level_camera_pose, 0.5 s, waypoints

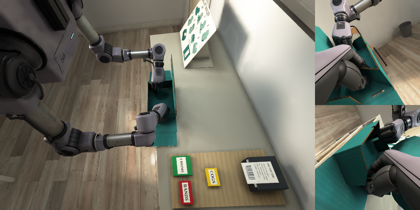R -17 729 397, 46 89 4, -2 -3 100, 0, tips 13 41 124, 21 51 125, 5 45 63, -12 43 56, -28 40 51. L -75 731 588, -12 97 -19, -1 19 98, 0, tips 9 -47 121, 21 -51 125, 5 -45 63, -12 -43 56, -28 -40 51. Base. Camera 1559, -7 83 55, 100 8 0
R496682349546589504498497600000t500500500i500500500m500500500r500500500l500500500 L481683397488597481499519598000t500500500i500500500m500500500r500500500l500500500 B500500500

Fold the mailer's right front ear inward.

R494684349545589504497497600000t508534482i498469480m500499501 L482685404487597481491518598000t510475487i497531480
